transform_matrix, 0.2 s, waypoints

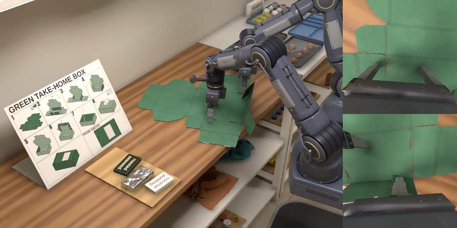R 450 -132 58, 0 0 -100, 23 -97 0, 0. L 517 35 15, 1 0 -100, 22 -97 0, 110. Base. Camera -60 1496 1065, 39 -73 -56, -89 -46 -1
right matrix: 0.974 0.227 0.002 0.450 0.227 -0.974 -0.004 -0.132 0.001 0.004 -1.000 0.058; gripper: 0.000
left matrix: 0.975 0.224 0.009 0.517 0.224 -0.975 0.001 0.035 0.009 0.001 -1.000 0.015; gripper: 0.110
base: 0.000 0.000 0.000

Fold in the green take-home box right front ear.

right matrix: 0.974 0.226 -0.001 0.478 0.226 -0.974 -0.004 -0.157 -0.002 0.004 -1.000 0.057
left matrix: 0.977 0.215 0.000 0.515 0.215 -0.977 -0.003 0.035 -0.001 0.002 -1.000 0.013; gripper: 0.090
